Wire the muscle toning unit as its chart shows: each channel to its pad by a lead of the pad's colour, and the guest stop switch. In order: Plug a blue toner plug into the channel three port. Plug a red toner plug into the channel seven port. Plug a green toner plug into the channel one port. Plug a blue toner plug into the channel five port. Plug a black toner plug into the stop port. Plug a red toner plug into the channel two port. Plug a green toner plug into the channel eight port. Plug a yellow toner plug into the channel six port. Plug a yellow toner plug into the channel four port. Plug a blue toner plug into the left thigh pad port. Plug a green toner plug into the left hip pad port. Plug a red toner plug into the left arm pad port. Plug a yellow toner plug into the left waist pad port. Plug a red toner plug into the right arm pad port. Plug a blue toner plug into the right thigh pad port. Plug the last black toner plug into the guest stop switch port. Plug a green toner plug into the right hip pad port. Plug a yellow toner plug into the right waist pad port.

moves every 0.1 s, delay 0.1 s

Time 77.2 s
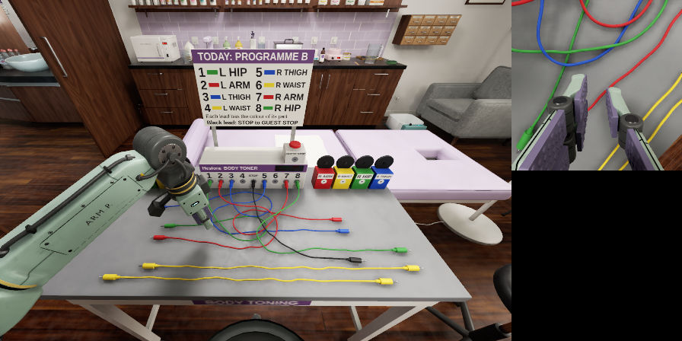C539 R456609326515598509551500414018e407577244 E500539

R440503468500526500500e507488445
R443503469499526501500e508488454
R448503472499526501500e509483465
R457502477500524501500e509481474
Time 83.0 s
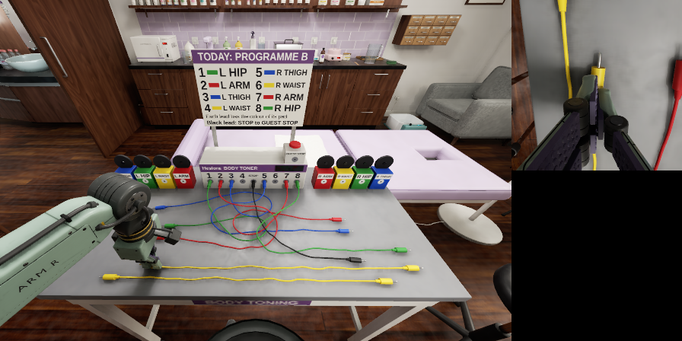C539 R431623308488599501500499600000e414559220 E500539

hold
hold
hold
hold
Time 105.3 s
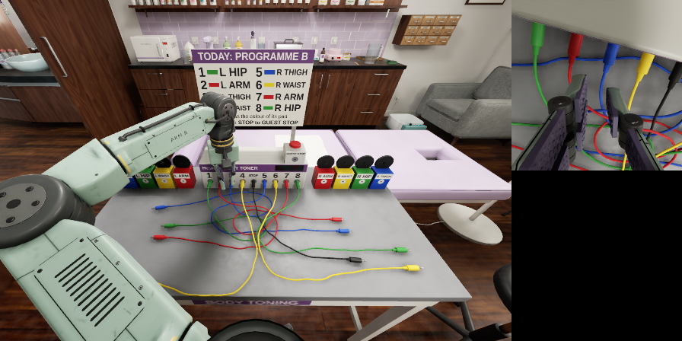C539 R467607366499600503593500537018e421555287 E500539

R445503490500462500500e487496469
R445504491499463500500e489497472
R446504491500464500500e491497475
R447505490500463500500e493497477
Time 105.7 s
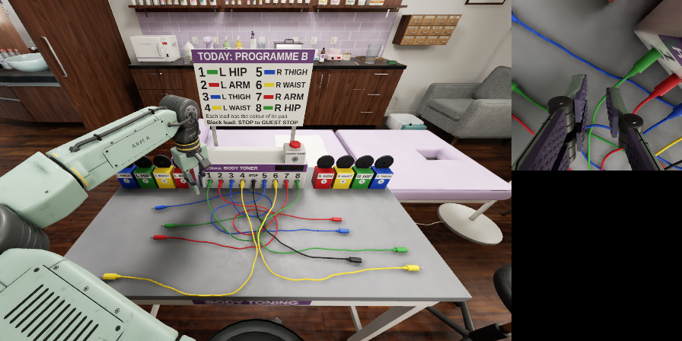C539 R444608361498600502560500580018e416554275 E500539

R447505491500462500500e495497480
R453503492500463501500
R459503493500463501500
R470502495500467501500
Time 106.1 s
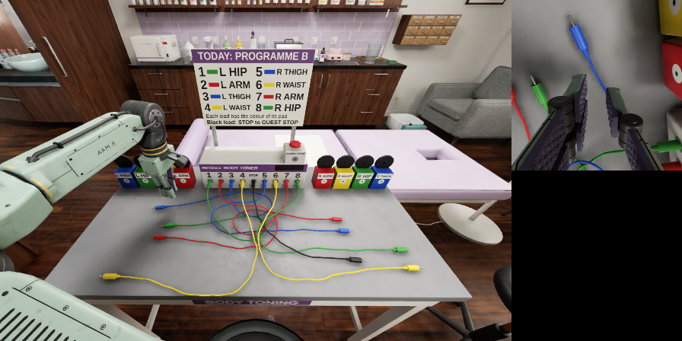C539 R424609358497600501510500600018e414553268 E500539

R477502496500473500500e500496496
R488501498500485500500
hold
hold
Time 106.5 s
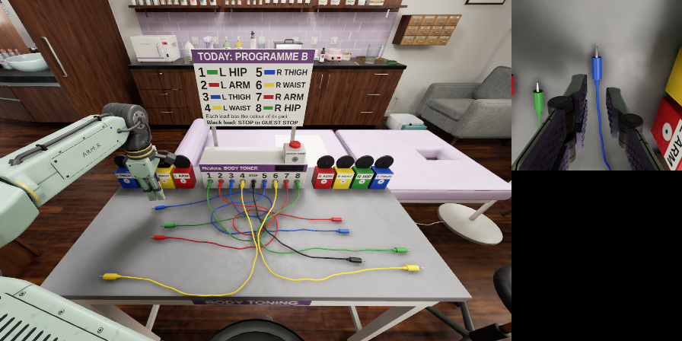C539 R418610357497600500483500599018e414552267 E500539

hold
R500509500500500501500
R500520500500499501500
R500528501
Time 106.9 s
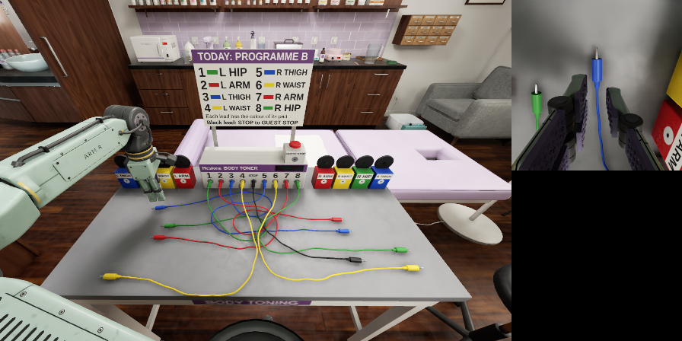C539 R418614357496600500483500599018e414554267 E500539

R500527500
R501523500e498508501
R500515500
R500508500
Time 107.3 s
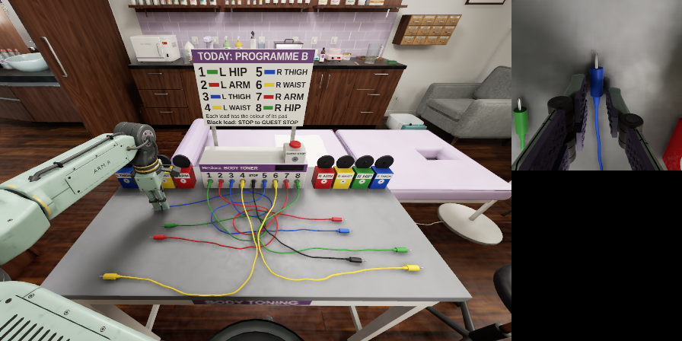C539 R418623357496600499483500598018e413557267 E500539

R500503500500499500500
hold
R500500500500500500482
hold
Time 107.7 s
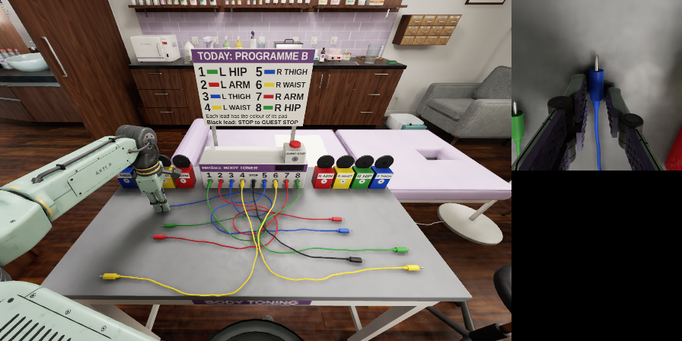C539 R418624357496600499482500598016e412558267 E500539

hold
hold
hold
hold
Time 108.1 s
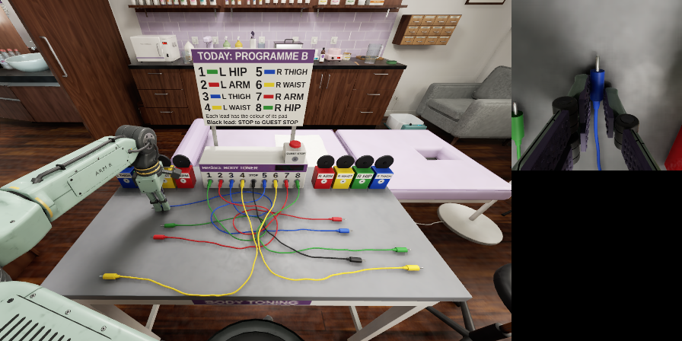C539 R418624357496600499482500598012e412558267 E500539

hold
hold
R500490500500504500500
R499481500500510500500
R496476500499520500500
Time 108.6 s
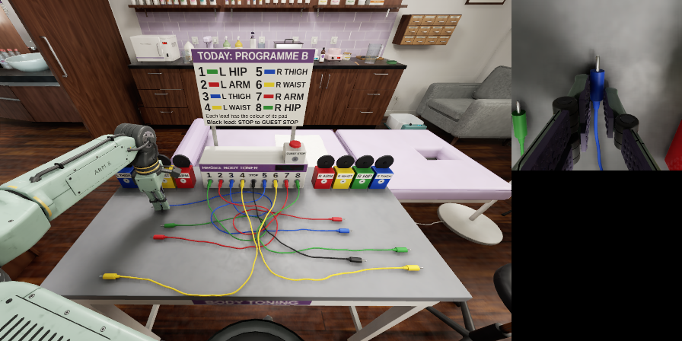C539 R418620357496600500489500599012e413557267 E500539

R492477500499529500500e501495500
R485477502499535500500e501496500
R478479502499535500500e501498501
R471484502499536500500e500503503
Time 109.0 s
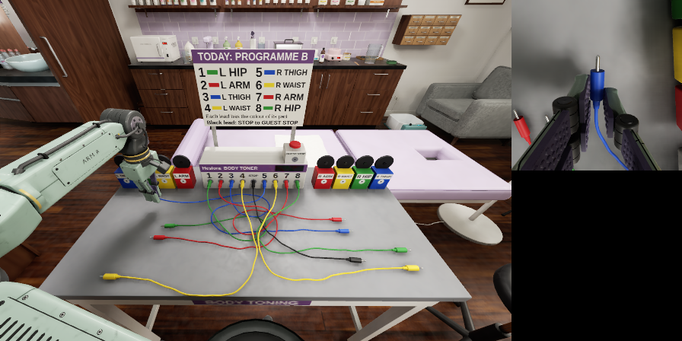C539 R412611357496600500534501594012e413556267 E500539

R466489503499536500500e500504505
R463494503499536501500
R463499503499535501500
R462502504499535501500
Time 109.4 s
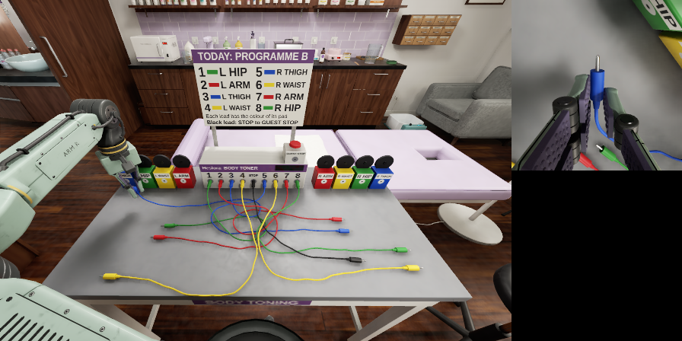C539 R397608358497600500577502564012e413559270 E500539

R464503505500535501500e501507512
R466505507500536502500e502506515
R468507509500535502500e504506516
R474512514500529502500
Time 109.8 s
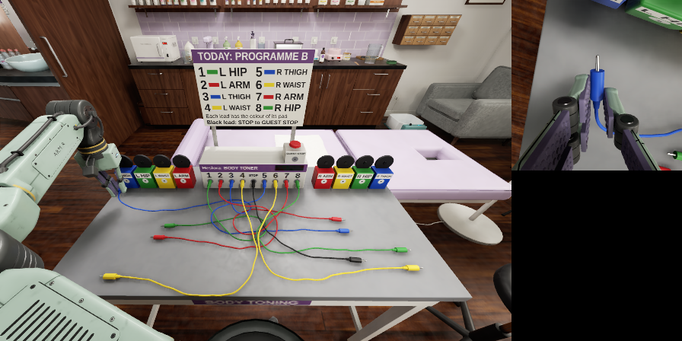C539 R384609360497600501597503524012e413562274 E500539

R479514517500522502500
R488514517500512501500
R494512515500505501500
R499507509
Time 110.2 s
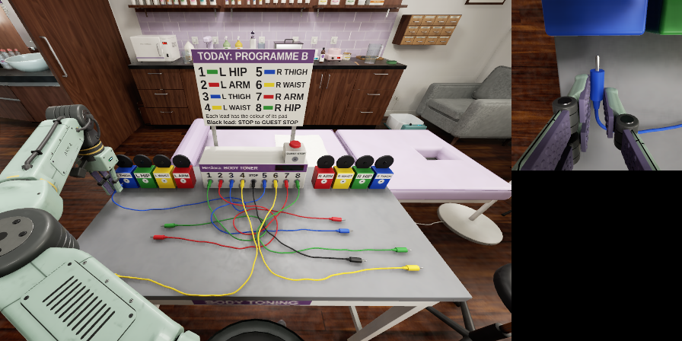C539 R376615367497600502600503498012e416566284 E500539

R500503503
hold
hold
R501499503
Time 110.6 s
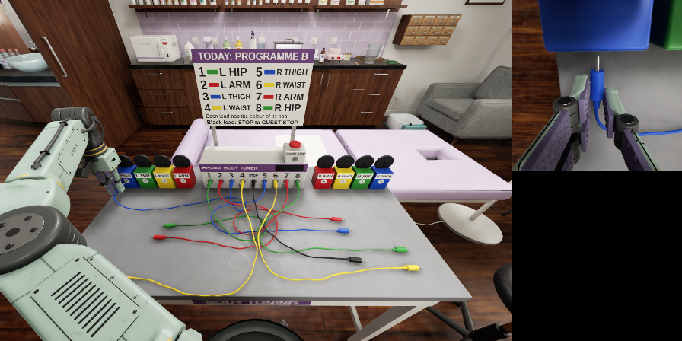C539 R376616368496600502600504498012e417567286 E500539

R501499507
R501499510
R500500511
R500500514
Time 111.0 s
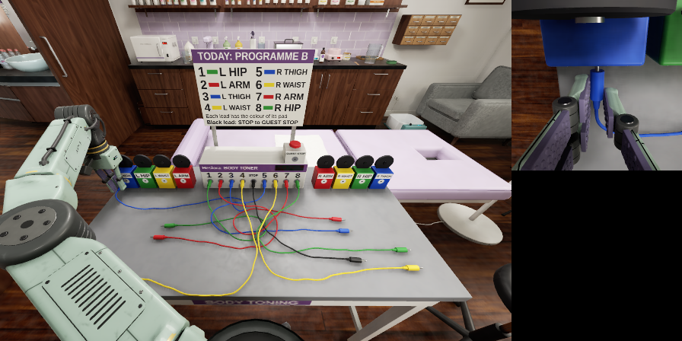C539 R376616371496600502600504498012e419567289 E500539

R500500516
R500500513
hold
hold
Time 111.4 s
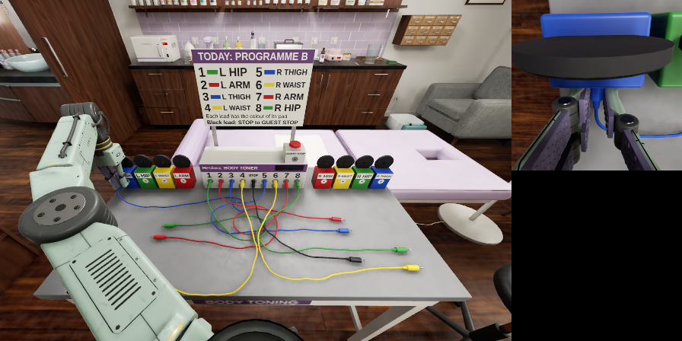C539 R376616374497600500600503498012e423568297 E500539

R500500502
R500500499
R500500498
hold
